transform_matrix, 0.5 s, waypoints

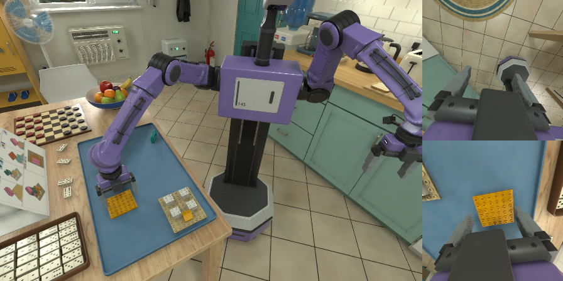R 575 -450 53, 0 0 -100, 69 -72 0, 94. L 442 406 241, 0 0 -100, 0 -100 0, 94. Base. Camera 1012 -56 720, -78 -12 -62, -18 98 3
right matrix: 0.721 0.693 -0.002 0.575 0.693 -0.721 0.003 -0.450 0.000 -0.004 -1.000 0.053; gripper: 0.094
left matrix: 1.000 -0.001 0.002 0.442 -0.001 -1.000 0.000 0.406 0.002 0.000 -1.000 0.241; gripper: 0.094
base: 0.000 0.000 0.000

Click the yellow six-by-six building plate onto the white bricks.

right matrix: 0.721 0.693 -0.001 0.575 0.693 -0.721 -0.003 -0.458 -0.002 0.001 -1.000 0.023
left matrix: 1.000 -0.001 0.001 0.442 -0.001 -1.000 0.000 0.407 0.001 0.000 -1.000 0.240
base: 0.000 0.000 0.001
